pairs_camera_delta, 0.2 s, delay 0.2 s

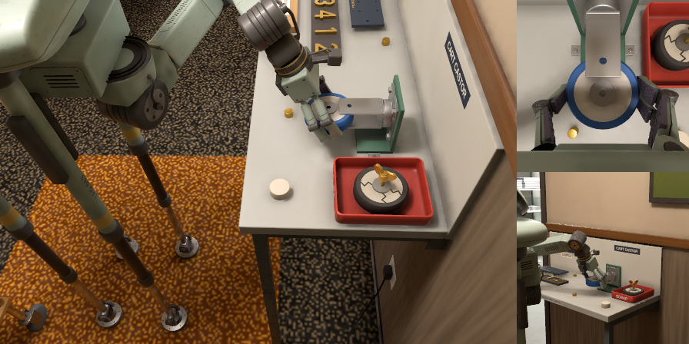R 145 -117 863, 55 53 64, -8 80 -60, 99. Camera 1549, -8 -60 -79

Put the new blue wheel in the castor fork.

position x=+4 y=+1 z=+1 rotation rx=+0.1 ry=+0.1 rz=-0.1 grip=-20
